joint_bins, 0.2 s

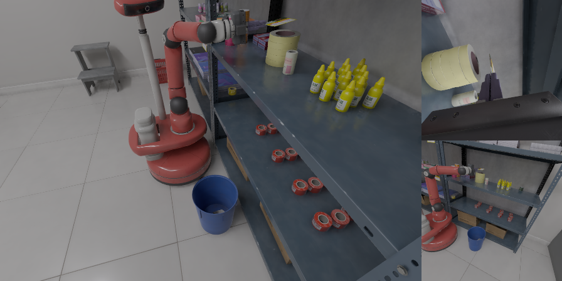R joints 98 -13 27 94 97 63 6, 419 -300 982, 99 -13 8, -8 1 100, 1. Torso joints 69. Camera -3 -1126 1172, 17 73 -66, 97 -26 -4

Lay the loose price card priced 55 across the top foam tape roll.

121 132 135 128 127 125 125 0 128
